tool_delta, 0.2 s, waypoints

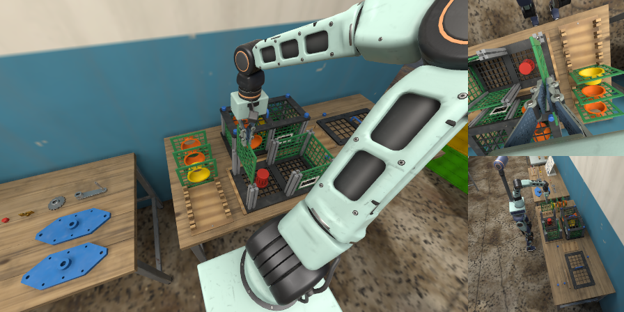R 44 466 463, 0 100 0, -94 0 -33, 4. Base. Head -20 50. Camera 818, 0 77 64, 100 0 0

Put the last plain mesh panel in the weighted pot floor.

R500500537500500500496 B500500500
